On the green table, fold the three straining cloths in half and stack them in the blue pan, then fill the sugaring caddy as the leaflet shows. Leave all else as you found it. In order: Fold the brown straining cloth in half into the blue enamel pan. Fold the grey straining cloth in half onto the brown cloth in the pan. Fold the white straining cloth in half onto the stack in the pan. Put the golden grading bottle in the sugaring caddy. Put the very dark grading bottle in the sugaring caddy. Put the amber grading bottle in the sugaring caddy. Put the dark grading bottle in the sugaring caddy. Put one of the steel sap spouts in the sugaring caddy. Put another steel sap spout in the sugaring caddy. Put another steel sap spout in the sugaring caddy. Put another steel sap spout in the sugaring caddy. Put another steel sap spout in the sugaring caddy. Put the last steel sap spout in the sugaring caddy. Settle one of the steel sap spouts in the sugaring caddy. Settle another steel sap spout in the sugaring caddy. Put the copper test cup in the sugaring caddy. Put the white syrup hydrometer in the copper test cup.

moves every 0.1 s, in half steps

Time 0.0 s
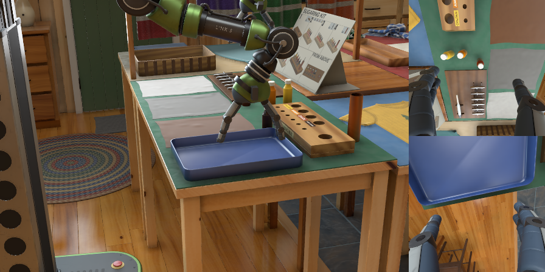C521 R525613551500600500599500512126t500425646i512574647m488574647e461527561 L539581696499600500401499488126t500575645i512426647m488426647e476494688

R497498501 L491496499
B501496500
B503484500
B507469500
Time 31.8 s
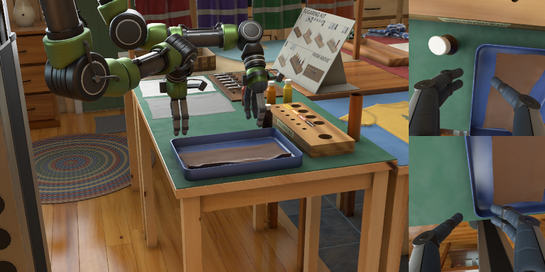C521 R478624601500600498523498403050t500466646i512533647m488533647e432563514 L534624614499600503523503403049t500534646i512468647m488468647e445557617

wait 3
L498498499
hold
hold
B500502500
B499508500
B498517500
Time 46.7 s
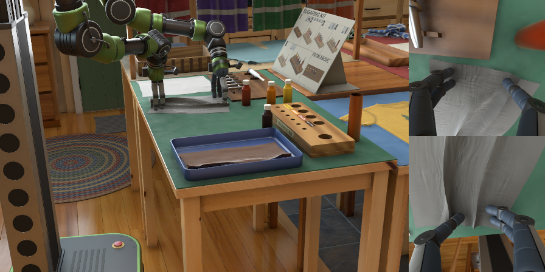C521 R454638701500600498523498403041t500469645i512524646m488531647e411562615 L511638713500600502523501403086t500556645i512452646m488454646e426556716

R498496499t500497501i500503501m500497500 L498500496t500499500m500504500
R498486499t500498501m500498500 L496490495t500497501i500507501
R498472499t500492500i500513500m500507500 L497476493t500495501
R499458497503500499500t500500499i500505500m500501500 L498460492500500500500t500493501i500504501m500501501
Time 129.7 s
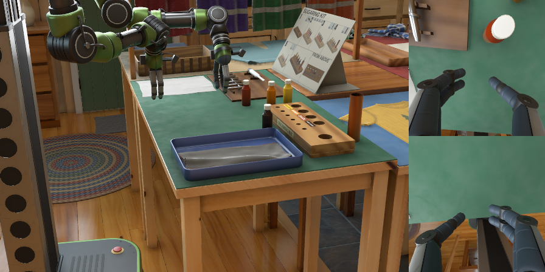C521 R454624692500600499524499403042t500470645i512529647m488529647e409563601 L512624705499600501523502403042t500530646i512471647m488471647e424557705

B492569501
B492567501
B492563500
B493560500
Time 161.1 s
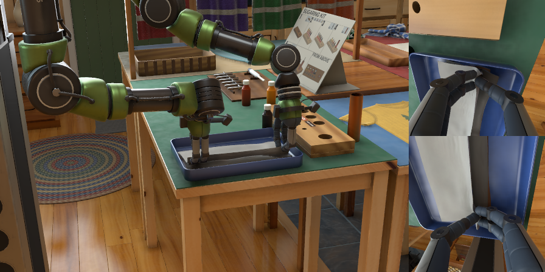C521 R491633566494597525522526406000t500496642i512506644m488507644e422564501 L550633580494597525522526406000t500505642i512492644m488492645e471540598

hold
hold
R499500497t500518489 L499498497
R499500494t500511494i500490495m500489495 L499498494t500488494i500511496m500511495
R501498491t500497501i500502500m500501500 L501496491t500502500i500499500m500499499
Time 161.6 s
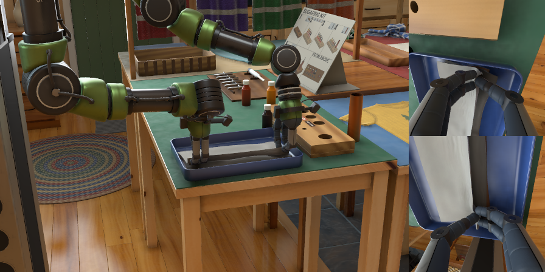C521 R491633566494597525522526406000t500496642i512506644m488507644e422564501 L550633580494597525522526406000t500505642i512491644m488492645e472539598

R500496490t500489504i500509502m500507502 L501496491t500511503i500493502m500492502
R500494493t500483504i500515502m500513502 L500494493t500517504i500488502m500487502
R499490494t500488503i500510502m500509502 L499490494t500512503i500491502m500491502
R499484497498500499500t500491501i500508501m500508501 L498482496t500509501i500493501m500493501
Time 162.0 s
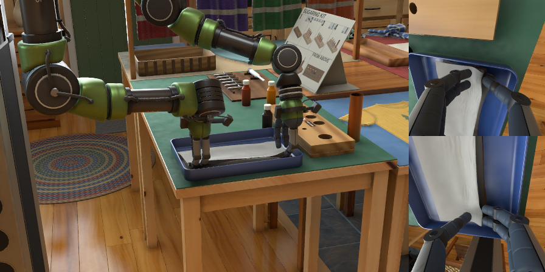C521 R491633564493597525522526406018t500482645i512517646m488517646e421564500 L550633578494597525522526406020t500519645i512482646m488482647e472539597

R498476499 L497474498498500499500i500496500m500496500
R497464501497500498500t500496500i500504500m500505500 L496462499496500499500t500503500i500496500m500496500
R496454502494500498500t500497500i500503500 L496452502494500498500t500503500i500496500m500496500
R498446503492500497500t500497500i500503500m500504500 L495446507492500497500t500503500
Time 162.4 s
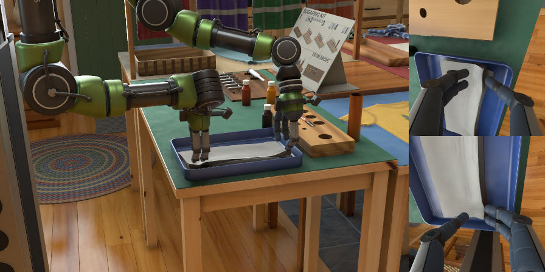C521 R491627564494597523522524405029t500476646i512522647m488522647e420564500 L550627578495597523522524405030t500524645i512477647m488477647e469542598

R498444506489500498500t500497500i500503500 L494444508492500497500t500503500i500497500m500497500
R497452508 L494454508492500497500
R497464508494500498500 L495464507
R499478504 L497478505496500499500
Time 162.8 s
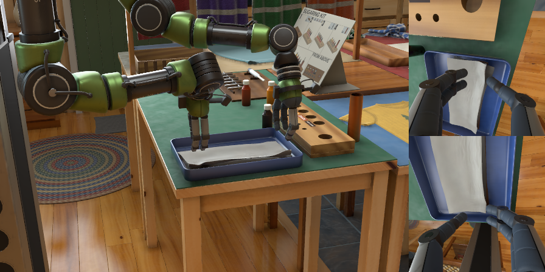C521 R491620565495598519522520405034t500474646i512525647m488525647e420564500 L550620579496598520523520405034t500526645i512475647m488475647e465546600

hold
hold
R497498501
hold
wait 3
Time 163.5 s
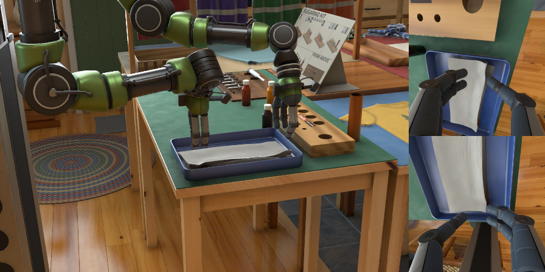C521 R491620565496598519522519404034t500474646i512525647m488525647e420564500 L550619579496598519523519404034t500526645i512475647m488475647e464546601

hold
R498500503 L499498502
hold
hold
R497498501
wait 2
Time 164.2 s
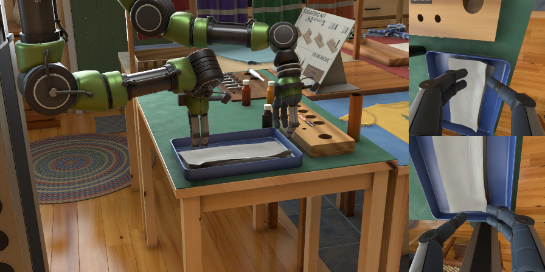C521 R491620566496598519522519404034t500474646i512525647m488525647e420564500 L550619580496598519523519404034t500526645i512475647m488475647e464546601

R502484497496500499500t500499500i500502500m500502500 L492480509496500499500t500501500i500499500m500499500
R508470491491500499500t500497500i500503500m500503500 L486462520491500499500t500503500i500497500m500497500
R515454486485500497500i500503500m500503500 L476446539488500496500
R521446480483500496500m500503500 L467440555485500497500
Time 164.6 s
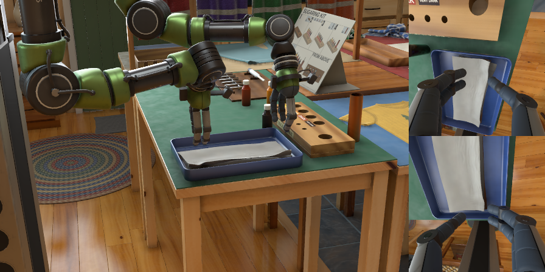C521 R493615564496599514523515404039t500471646i512527647m488527647e421564500 L548614583497599514523515404039t500529645i512473647m488472647e461548603

R526448477483500496500t500499500 L461446568485500497500t500501500
R528454473486500495500t500499500i500501500 L459454576487500498500t500501500i500499500m500499500
R529462472488500496500i500501500 L456466584489500498500i500499500
R530468470489500498500t500499500i500502500 L455472590491500499500t500501500i500498500m500499500
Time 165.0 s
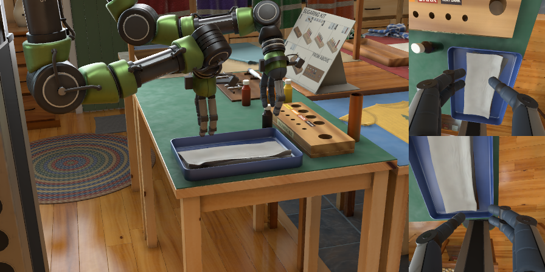C521 R497608560498600507523507403041t500470646i512528647m488529647e424564502 L542607594498600507523507403041t500530645i512472647m488472647e454553609

R532472468491500499500i500501500 L451478595491500499500i500499500
R533476467491500499500t500499500i500501500m500501500 L450480601491500499500t500501500i500499500m500499500
R532482468492500497500 L451486600492500497500
R529486469492500497500 L456488596494500498500
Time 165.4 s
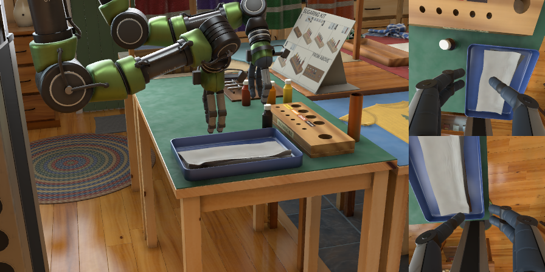C521 R502605555499600503523503403043t500470646i512529647m488529647e428564503 L535605609500600502523502403043t500531645i512471647m488471647e447556615

R524492475494500498500 L462494580496500499500
R518494481494500498500 L471496563497500501500
L481498538
R505498493 L489498519
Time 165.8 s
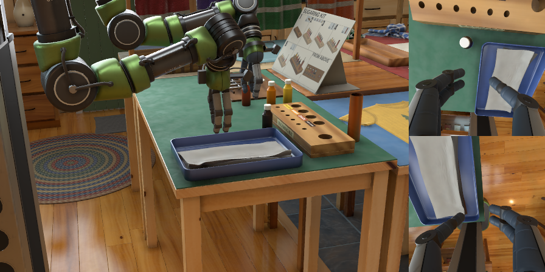C521 R505604552500600500523500403043t500469646i512529647m488530647e430564504 L531604619500600500523500403043t500531645i512471647m488471647e443558618

L495498507500500500500
L496498502
hold
hold
B500501500
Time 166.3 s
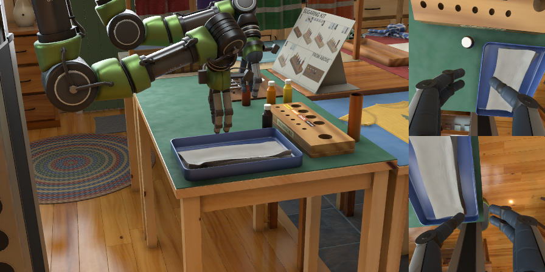C521 R505604552500600500523500403043t500469646i512529647m488530647e430564504 L531604620500600500523500403043t500531645i512471647m488471647e443558618

B501507500
B502518500
B503531500
B504543500
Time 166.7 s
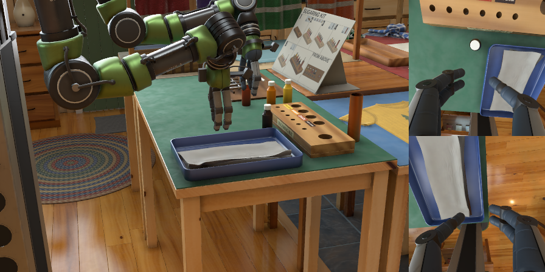C521 R505604559500600500523500403043t500469646i512529647m488530647e430564510 L531604627500600501523501403043t500531645i512471647m488471647e443558625

B505553500
B506560500
B506563500
B506562500
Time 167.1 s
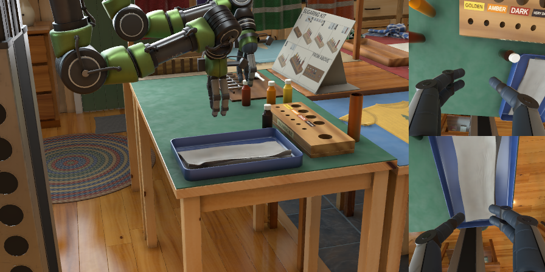C521 R505604586500600500523500403043t500469646i512529647m488530647e429564534 L530604653500600500523500403043t500531645i512471647m488471647e442558648

B506559500
B506553500
B505544500
R499500494 B503533500
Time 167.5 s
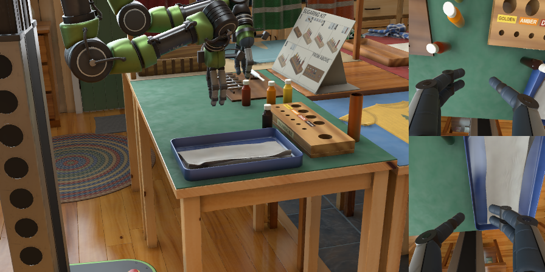C521 R504604607500600499523499403043t500469646i512529647m488530647e429564556 L530604674500600500523500403043t500531645i512471647m488471647e442558670

B502520500
B502508500
B508504500
B519507500
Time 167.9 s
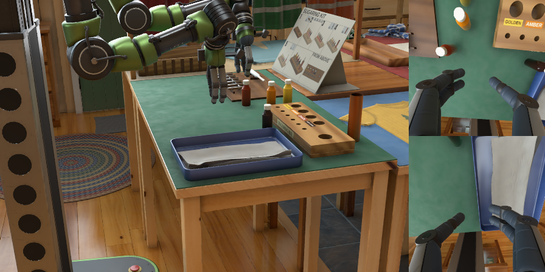C521 R505604610500600500523500403043t500469646i512529647m488530647e429564562 L531603677500600501523501403043t500531645i512471647m488471647e442558676

B532513500
B542517500
B550521500
B553523500
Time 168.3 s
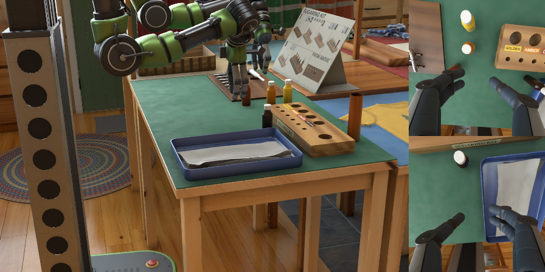C521 R523604620500600500523500403043t500469646i512529647m488530647e445564570 L548604687500600500523500403043t500531645i512471647m488471647e458558684

B552522499
B548520499
B541516499
B531513500
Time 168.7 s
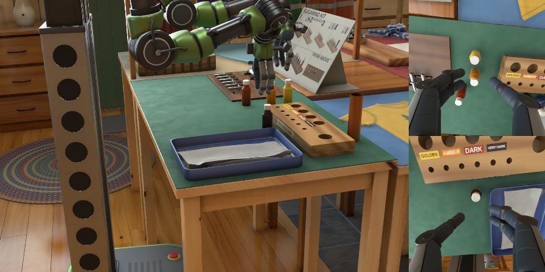C521 R541605630500600500523500403043t500469646i512529647m488530647e463564581 L567604697500600500523500403043t500531645i512471647m488471647e476558695

B519508500
hold
hold
hold
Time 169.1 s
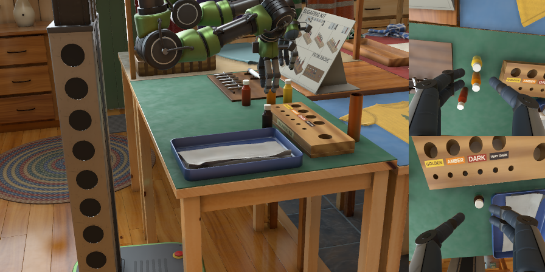C521 R543604631500600500523500403043t500469646i512529647m488530647e467564583 L569604699500600500523500403043t500531645i512471647m488471647e480558698

hold
hold
hold
hold
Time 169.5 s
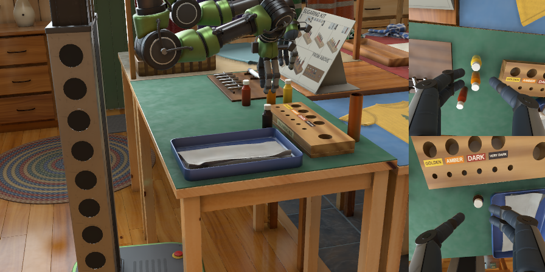C521 R543604631500600500523500403043t500469646i512529647m488530647e468564583 L569604699500600500523500403043t500531645i512471647m488471647e481558698

hold
hold
hold
hold
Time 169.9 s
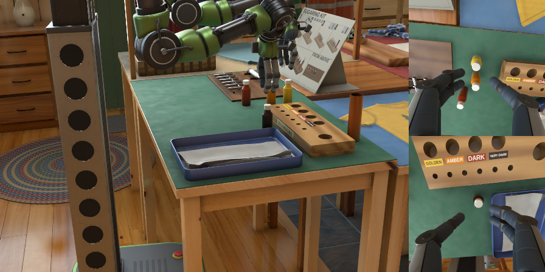C521 R543604631500600500523500403043t500469646i512529647m488530647e468564583 L569604699500600500523500403043t500531645i512471647m488471647e481558698

hold
hold
R498508499 L500508500
R499518497t500501500i500499500m500499500 L500518500t500499500i500501500m500501500
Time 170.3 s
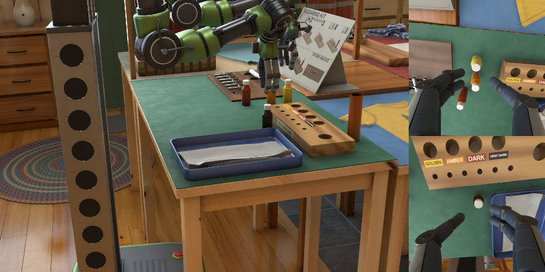C521 R543605631500600500523500403043t500469646i512529647m488530647e468564583 L569605699500600500523500403043t500531645i512471647m488471647e481558698

R499532494 L500532500
R501542496 L503542499
R501548496t500505499i500497499m500496499 L503548499t500496499i500503499m500503499
R499550497t500503500i500497500m500497500 L503550499t500497500i500503500m500503500
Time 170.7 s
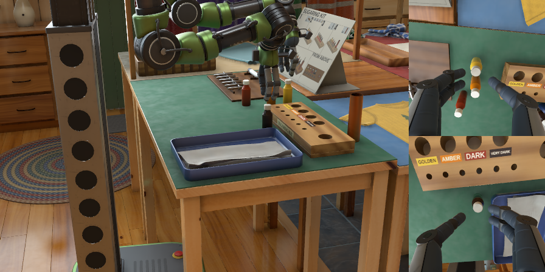C521 R544611631500600500523500403038t500472645i512528646m488527647e467564583 L570611699500600500523500403039t500528645i512472646m488472646e481557698

R499548497t500505499i500496499m500496499 L500548500t500494499i500505499m500505499
R498544499t500501500i500498500m500498500 L498544499t500499500i500502500m500502500
R498536499t500504499i500498499m500497499 L498536499t500496499i500503499m500504499
R498528499t500499500i500500501m500500501 L498528499t500501501i500500501m500500501
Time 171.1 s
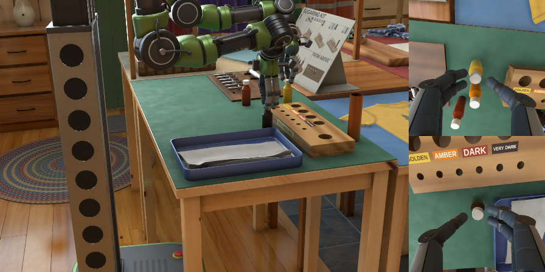C521 R544618631500600500523500403032t500476645i512525646m488524646e467564583 L570618699500600500523500403032t500525645i512476646m488476646e481557698

hold
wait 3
Rm500500499
hold
hold
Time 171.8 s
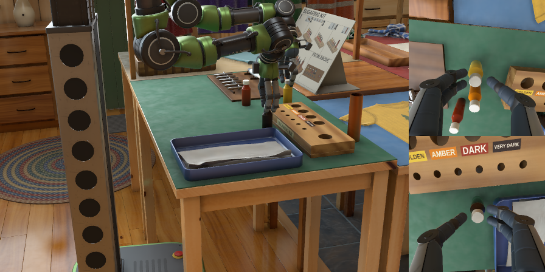C521 R544620630500600500523500403034t500474645i512525647m488525646e467564583 L570619699500600500523500403034t500526646i512475647m488475647e482557698

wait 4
Rt500504500i500494499m500496500 Lt500494500i500506500m500506500
hold
Rt500504500m500496500 Lt500494500i500506500m500506500
Rt500504500i500495500m500496500 Lt500494500i500506500m500506500
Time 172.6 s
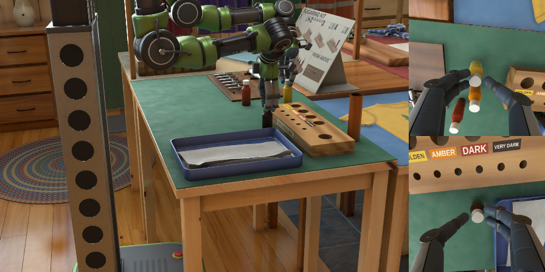C521 R544620630500600500523500403026t500478645i512520646m488521646e467564583 L570619699500600500523500403022t500520646i512481647m488481647e482557698

Rt500504500m500496500 Lt500494500i500506500m500506500
Rt500504500i500496500m500496500 Lt500494500i500506500m500506500
Rt500504500i500496500m500496500 Li500503499m500507499
Rt500504500i500496500m500496500 Lt500496498i500504498m500503498
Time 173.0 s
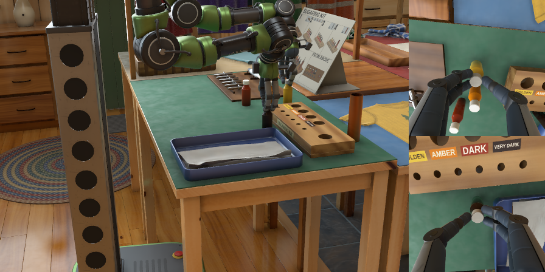C521 R544620630500600500523500403018t500482645i512516646m488517646e467564583 L570619699500600500523500403015t500516646i512484648m488485648e482557698

Rt500501500i500499500m500496500 Lt500492496i500507497m500506497
Rt500499500i500501500m500496500 Lt500487494i500510496m500509496
Rm500496500 Lt500488495
Rt500503499i500498499m500499499 L498498499
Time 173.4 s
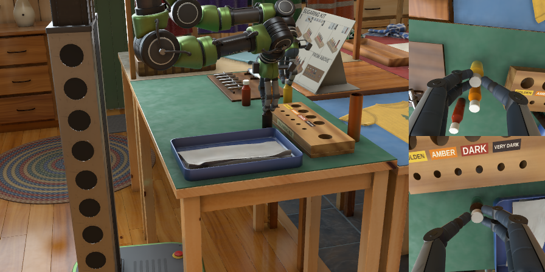C521 R544619630500600500523500403017t500481645i512517647m488514647e467564583 L570620699500600500523500403012t500515645i512485647m488486647e482557698

Rt500508498i500494499m500498499
hold
Ri500495499m500496499
Ri500494497m500495498 Li500511496m500510496
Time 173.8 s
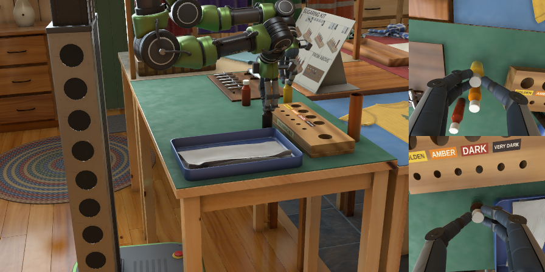C521 R544619630500600500523500403014t500484645i512516647m488514646e467564583 L570620699500600500523500403012t500515645i512485647m488486647e482557698

Rt500507497i500492497m500494498 Lt500488495
Ri500493497
Rt500508497i500493498m500494498
hold
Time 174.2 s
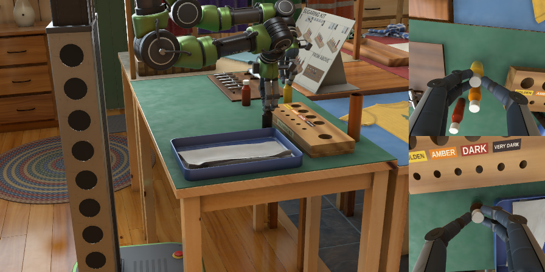C521 R544620630500600500523500403013t500484645i512515646m488514646e467564583 L570620699500600500523500403012t500515645i512485647m488486646e482557698

hold
R499484497 L497484498
R499468497 L498466496
R504448498 L497448493
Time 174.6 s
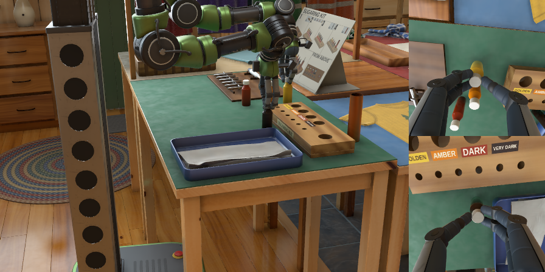C521 R544618630500600500523500403013t500484645i512515647m488514646e467564583 L570618699500600500523500403012t500515645i512485647m488486646e481557698

R509436497 L499436487
R526434494t500508497i500491497 L499434473
R546438490t500510497m500493498 L502436458
R562452487t500511496i500490496m500492497 L503452443
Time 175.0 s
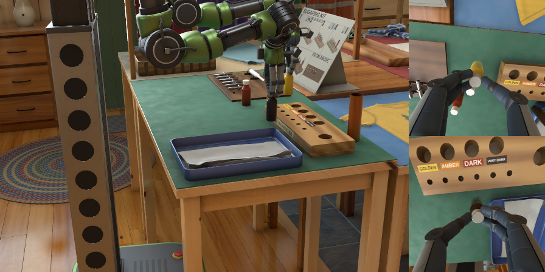C521 R548608629500600500523500403013t500485645i512515647m488514646e470563584 L570607695500600500523500403012t500515645i512485647m488486646e481558697

R571468486i500489496m500491497 L504468435
R576482485 L503484429
R577490483 L502492426
R579494484 L501496425
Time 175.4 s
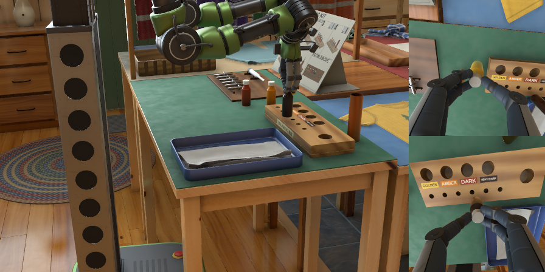C521 R560605627500600500523500403012t500485645i512515646m488513646e480562586 L571605684500600501523501403012t500515645i512485647m488486646e481558694

R580496482 L501496425
R581498485 L501498425
R579500484 L502500426498500499500
R572506487 L502508433
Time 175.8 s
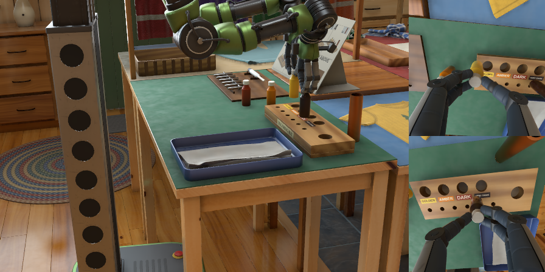C521 R573605625500600500523500403012t500485645i512515646m488513646e492559588 L571605673500600500523500403012t500515645i512485647m488486646e481558690

R562512487 L502514441
R548516490 L500516454
R535516492 L501514464
R521510495
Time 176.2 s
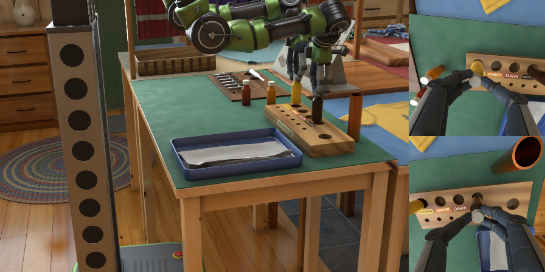C521 R581608623500600500523500403012t500485645i512515646m488513646e499555589 L572607665500600500523500403012t500515645i512485647m488486646e481558688

L498504489
hold
hold
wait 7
R500500500 L498500503
